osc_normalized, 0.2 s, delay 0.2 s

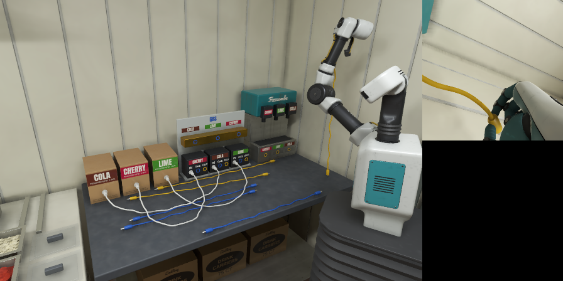R 260 -589 774, -11 -98 -15, 96 -15 24, 4, tips 19 33 107, 19 59 108, 6 45 62, -10 43 55, -22 42 51. Base. Camera 75 1001 753, 49 -80 -35, -85 -52 0

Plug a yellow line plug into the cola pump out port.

[0.159, 0.118, -0.158, 0.000, 0.000, 0.000, 1.00, -0.007, 0.003, -0.004, 0.000, 0.000, 0.000, 0.000, 0.000, 0.000, 0.000, 0.000, 0.000, 0.000, 0.000, 0.000, 0.000, 0.000, 0.000]
